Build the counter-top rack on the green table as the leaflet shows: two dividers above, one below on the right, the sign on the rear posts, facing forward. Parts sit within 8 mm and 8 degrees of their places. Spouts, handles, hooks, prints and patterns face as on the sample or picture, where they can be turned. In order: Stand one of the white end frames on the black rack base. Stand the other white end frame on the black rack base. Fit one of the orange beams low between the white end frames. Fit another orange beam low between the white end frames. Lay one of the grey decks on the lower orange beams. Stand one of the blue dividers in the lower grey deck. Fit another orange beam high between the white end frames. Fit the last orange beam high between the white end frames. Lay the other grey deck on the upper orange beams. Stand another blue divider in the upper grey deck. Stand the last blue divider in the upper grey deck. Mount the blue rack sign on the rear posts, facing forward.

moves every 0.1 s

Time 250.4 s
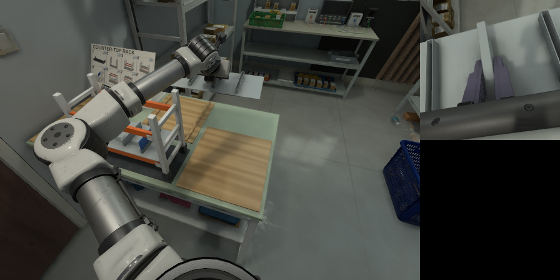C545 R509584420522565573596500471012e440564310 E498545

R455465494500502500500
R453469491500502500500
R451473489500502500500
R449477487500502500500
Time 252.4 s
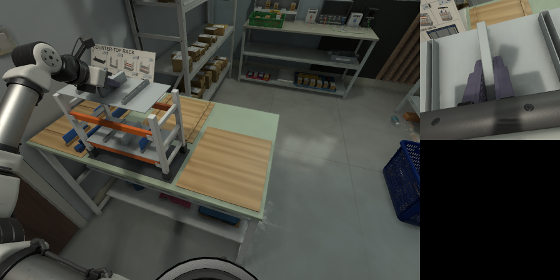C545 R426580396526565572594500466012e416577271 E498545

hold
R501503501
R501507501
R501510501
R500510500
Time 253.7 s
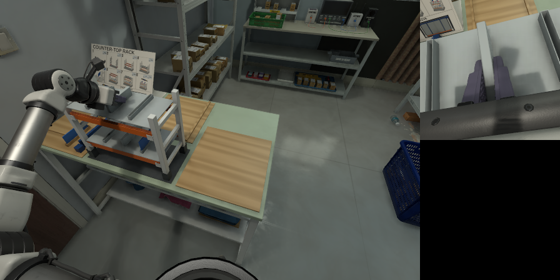C545 R426595397526565572594500466012e416586269 E498545

R500511500
R500509500
R500507500
R500505499
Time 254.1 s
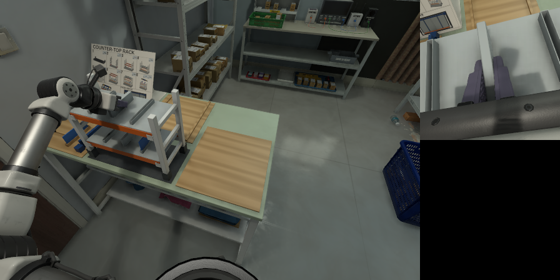C545 R426600397526565572594500467012e416589268 E498545

hold
hold
hold
R500500500
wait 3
R500500500500500500512
hold
hold
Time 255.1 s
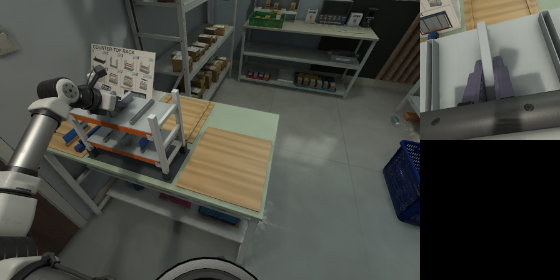C545 R426600397526564572594500467012e416589268 E498545

hold
hold
hold
hold
R499496498
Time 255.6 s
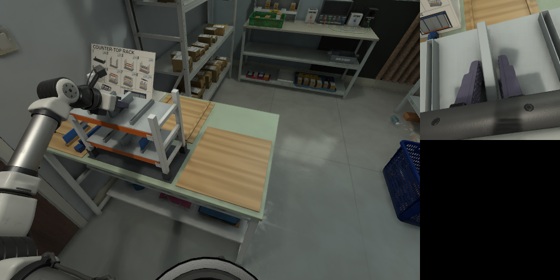C545 R426600397526565572594500467024e416589268 E498545

R498491496
R497485493
R497481491500500500503
R497478491
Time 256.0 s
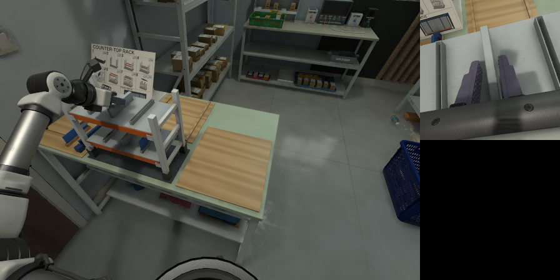C545 R425594394526564572594500467024e415586266 E498545

R497479492
R499478500
R501477510499499501500
R505477520
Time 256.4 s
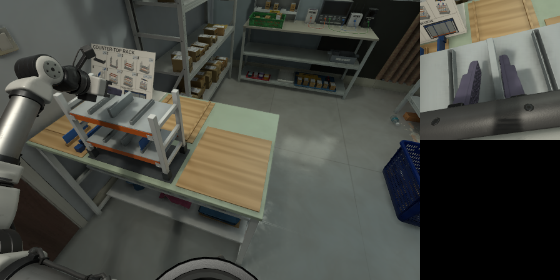C545 R425585395525565572594500467027e415581268 E498545

R507478525499499500500
R506481522499499500500
R504486515
R502492507
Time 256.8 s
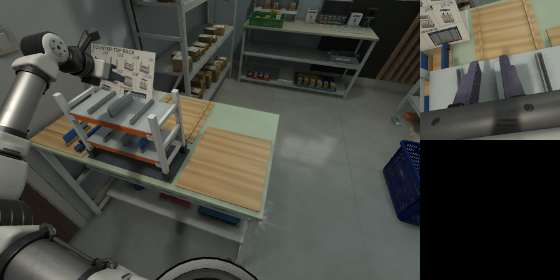C545 R427578403524566571595500468027e418574277 E498545

R501497502
hold
hold
hold
B500501500
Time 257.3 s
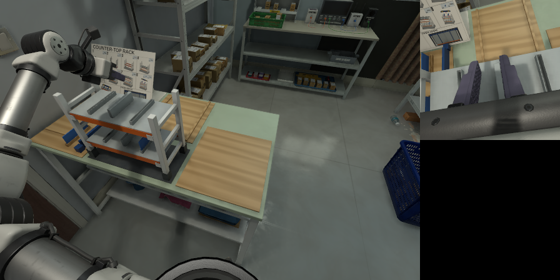C545 R427578403524566571595500468027e418573277 E498545

B502504500
B505508499
B508514499
B510519499
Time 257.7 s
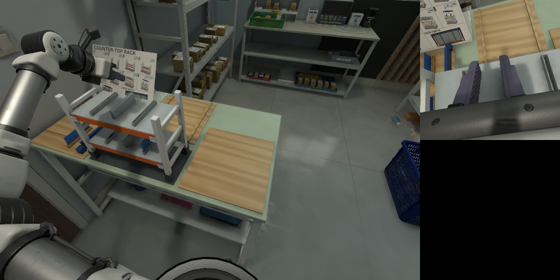C545 R427578403524566571595500468027e419573277 E498545

B513524499
B516529498
B518533497
B520536497
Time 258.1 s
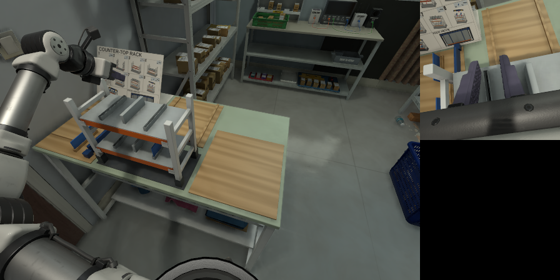C545 R427578403524566571595500468027e420573276 E498545

B521539498
B523542498
B524544497
B525546497
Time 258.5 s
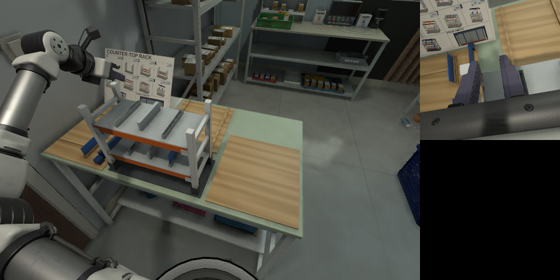C545 R427578403524566571595500468027e420573276 E498545

B525546497
B525546497
B525545497
B524545497
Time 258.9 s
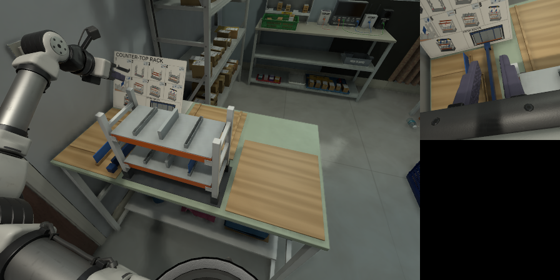C545 R427578403524566571595500468027e418573277 E498545

B523543497
B522540497
B521537497
B519534498
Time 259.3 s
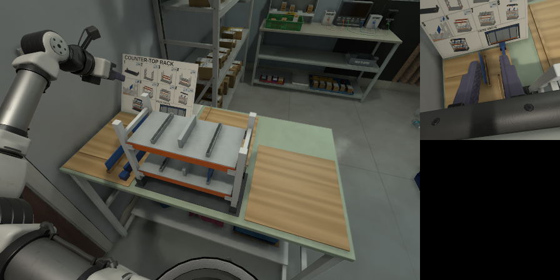C545 R427578403524566571595500468027e420573276 E498545

R500500500 B516530498
B514526498
B511521498
B509516499
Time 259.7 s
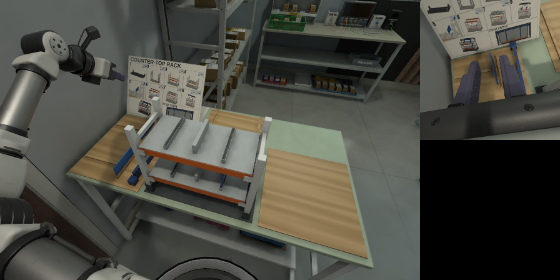C545 R427578403524566571595500468027e418573277 E498545

B506510500
B503505500
hold
hold
